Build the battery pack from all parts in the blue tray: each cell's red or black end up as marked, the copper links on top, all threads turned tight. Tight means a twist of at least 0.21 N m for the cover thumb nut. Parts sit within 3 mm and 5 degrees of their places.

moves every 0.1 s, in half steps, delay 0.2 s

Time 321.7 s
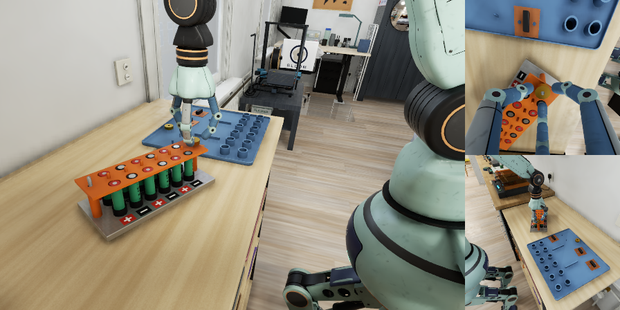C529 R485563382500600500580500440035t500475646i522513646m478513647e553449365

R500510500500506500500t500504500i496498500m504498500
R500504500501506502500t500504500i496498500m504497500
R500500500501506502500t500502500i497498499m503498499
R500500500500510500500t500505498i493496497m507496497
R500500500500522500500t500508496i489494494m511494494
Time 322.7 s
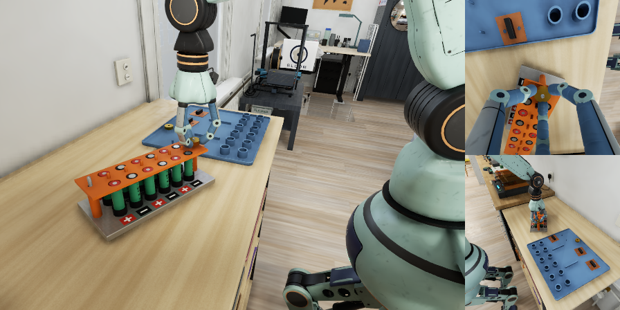C529 R485565382500600500536500407022t500481646i517509646m484510646e553450365

R500498500500606500500t500511495i485493492m513491492
R500498500500606500500
R500498500500606500500m513491493
R500498500500608500500
R500498500500608500500
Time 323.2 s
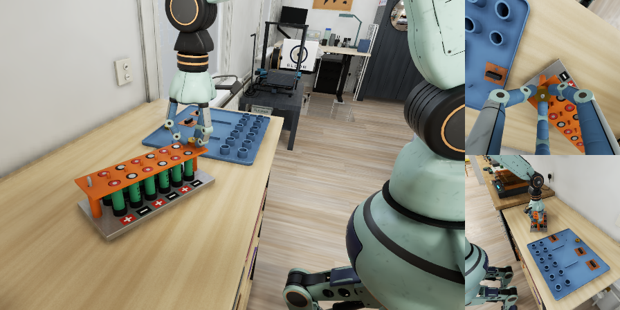C529 R485565382499600500449500414022t500481645i517509645m484510645e553450365

R500498500500606500500
R500498500500606500500
R500498500500606500500
R500498500500608500500
R500498500500606500500
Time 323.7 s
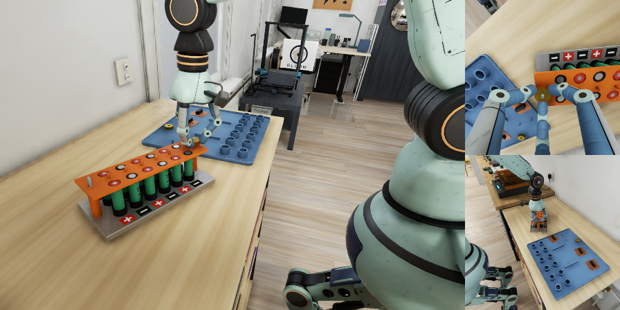C529 R485565382500600500400500498022t500481646i517509645m484509646e552450365

R500498500500606500500
R500498500500608500500
R500498500500606500500
R500498500500606500500
R500498500501606502500
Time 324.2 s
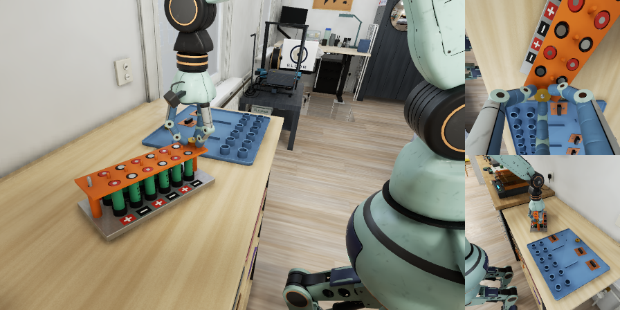C529 R485565382500600500446500584022t500481646i517509645m484509646e552450365

R500498500501606502500
R500498500500606500500i485494493m513491493
R500498500500606500500
R500498500502608499500
R500498500502606499500
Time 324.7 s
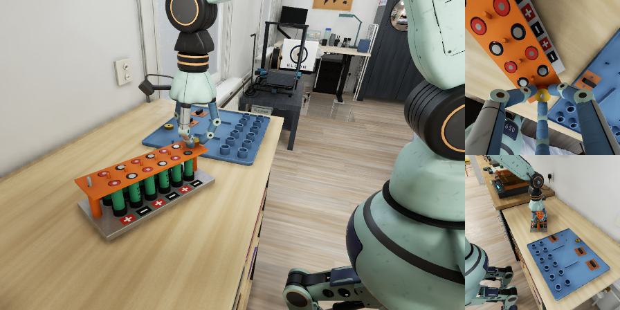C529 R485565382500600500542501591022t500481645i517509645m484509646e552450365

R500498500500608500500
R500498500500604500500
R500498500500584500500
R500498500500560500500
R500498500500532500500t500509496i488494494m511492494
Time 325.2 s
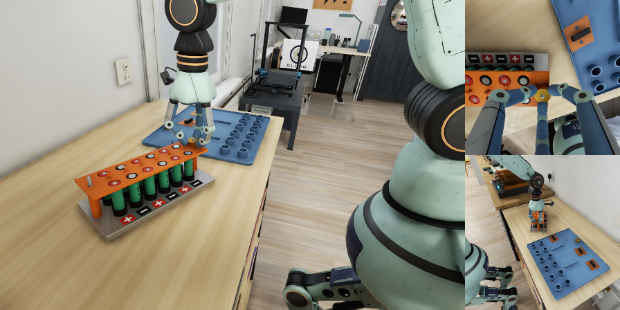C529 R485565382500600500599500515022t500481645i516510645m483509646e552450365

Rt500507497i491496496m509494495
hold
hold
hold
hold
hold
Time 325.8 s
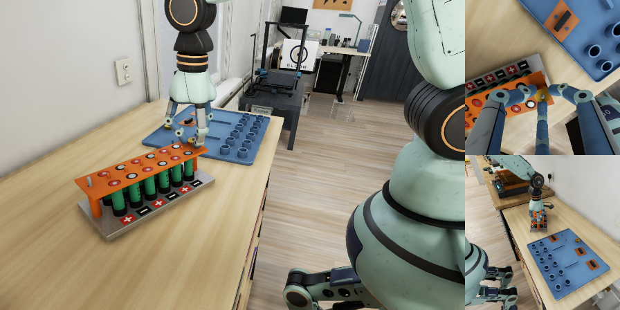C529 R485565382500600500600500495022t500481646i517510646m483509646e552450365

hold
R500498500500498500500t500504499i495498498m505497498
R500496500500492500500t500501500i499500500m501500500
R500488500500480500500t500498500i502501500m498501500
R500484500500464500500t500496500i503502500m497502500
R502488499500436500500
R502496499500410500500i503501500m497502500
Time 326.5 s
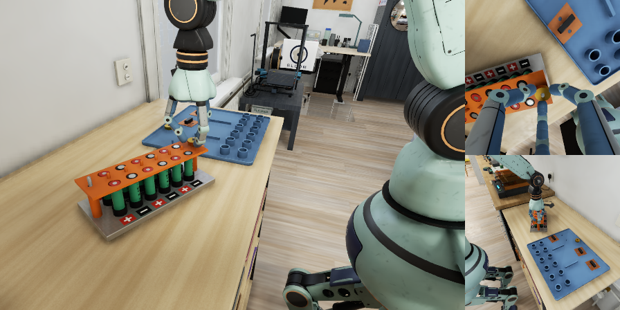C529 R485563382500600500599500511027t500479646i518511646m481510646e553449365

R500500500500400500500t500498500i502501500
R500500500500396500500i502501500
R500500500500396500500
R500500500500396500500t500499500
R500502500499398498500
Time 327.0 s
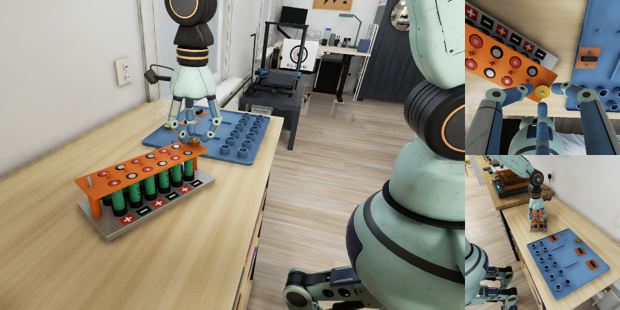C529 R485562382500600500551500586034t500475646i522513646m478512646e554449365

R500502500499398498500
R500500500498396501500
R500500500498396501500
R500500500500396500500
R500500500500396500500
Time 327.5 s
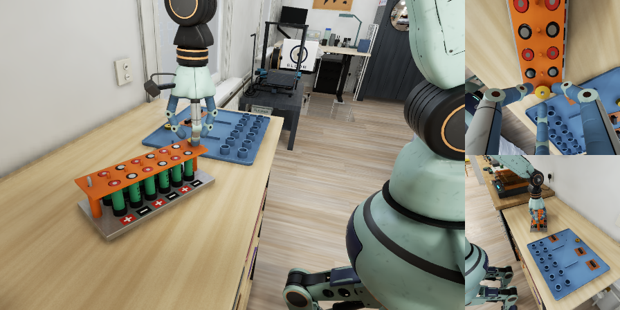C529 R485562382500600500457500590034t500475646i522513646m478512646e554449365

R500500500500394500500
R500500500500396500500
R500500500500398500500
R500500500500398500500
R500500500500396500500
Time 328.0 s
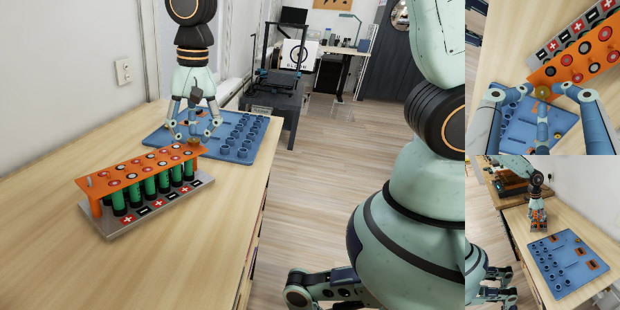C529 R485562382499600500400499504034t500475646i522513646m478512646e554449365

R500500500500396500500
R500500500500396500500
R500500500500394500500
R500500500500396500500
R500500500500398500500
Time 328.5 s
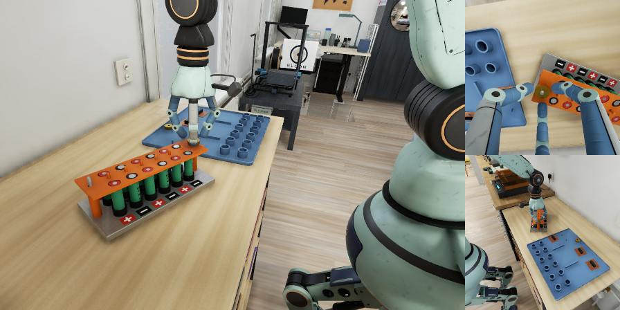C529 R485562382499600500435499424034t500475646i522513646m478512646e554449365

R500500500500398500500
R500500500500396500500
R500500500500394500500
R500500500500396500500
R500500500500398500500
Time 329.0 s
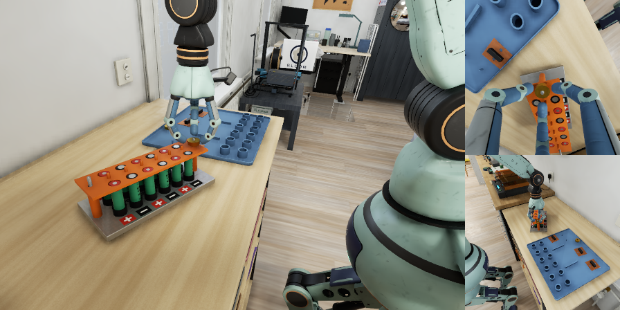C529 R485562382500600499528500404034t500475646i522513646m478512646e554449365

R500500500500400500500
R500500500500416500500
R500500500500442500500
R500500500500468500500
hold
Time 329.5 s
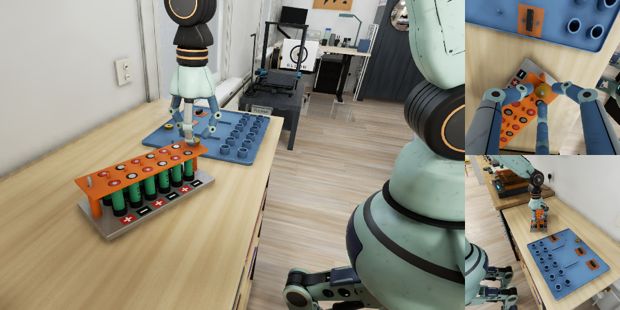C529 R485562382500600500590500456034t500475646i522513646m478512646e553449365

hold
hold
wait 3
R500502500
hold
hold
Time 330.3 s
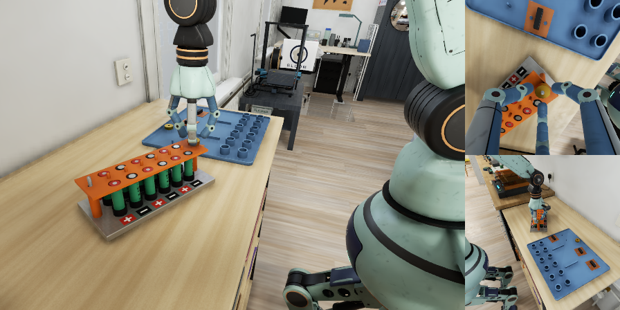C529 R485563382500600500591500458034t500475646i522513646m478512646e553449365

hold
R500508500500502500500t500504500i497498500m504498500
R500516500500504500500
R500512500500506500500t500504500i497498500
R500504500501506502500t500504500i496498500m504498500
R500500500501506502500t500504500
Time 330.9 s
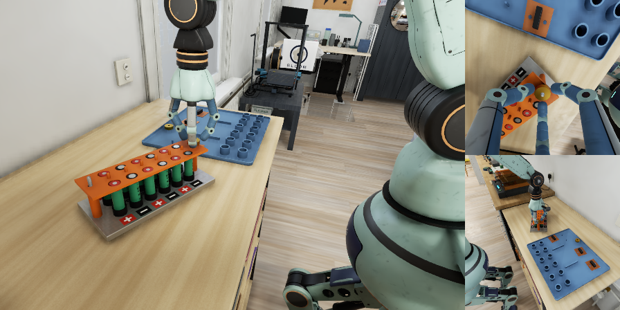C529 R485565382500600500589500455027t500478646i519511646m482511646e552450365

R500498500500510500500t500499500i499499500m500499500
R500500500499522498500t500504498i494497497m506496497
R500500500500540500500t500509496i488493494m512493494
R500500500500568500500t500513494i484492491m516491491
R500498500500594500500i485492492m514491492
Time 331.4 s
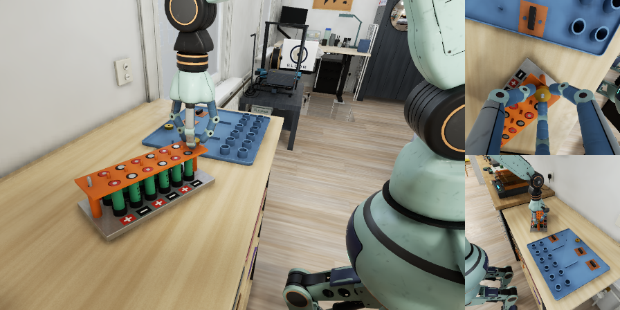C529 R485565382500600500582500443023t500480646i518510646m483510646e552450365

R500498500500604500500i485493493
R500498500502606499500
R500498500502608499500m513490492
R500498500500608500500
R502498499500606500500
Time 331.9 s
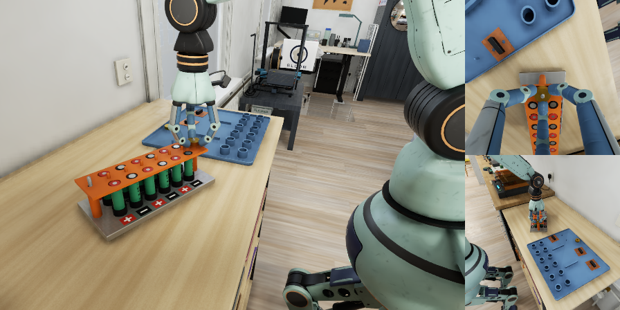C529 R485565382500600500506500400022t500481646i517509646m484510646e552450365

R502498499500608500500
R500498500500608500500
R500498500500608500500
R500498500500606500500
R500498500500608500500
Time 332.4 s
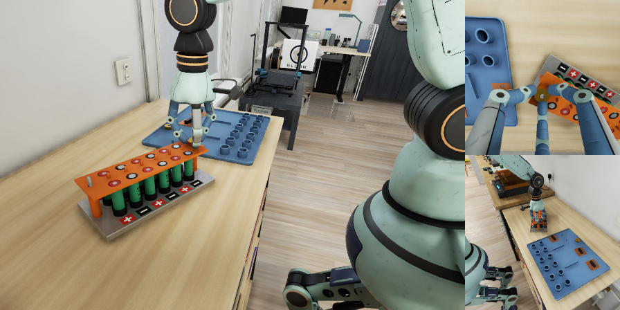C529 R485565382500600500418500443022t500481646i517509646m484509646e552450365

R502498499500608500500
R502498499500606500500
R500498500500608500500
R500498500500608500500
R500498500502608499500
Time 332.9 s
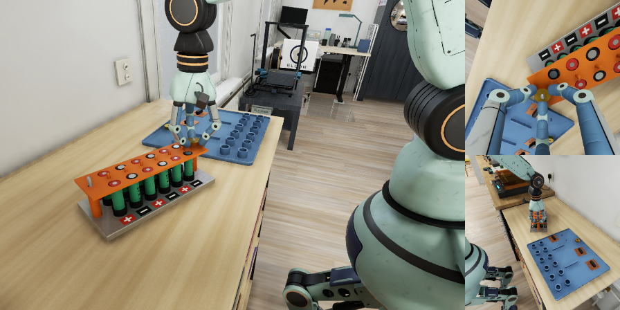C529 R485565382500600500408500539022t500481646i517509646m484509646e552450365

R500498500502606499500
R499498498500608500500
R500498500501608502500
R500498500501606502500
R499498498500608500500i485494492m513490492
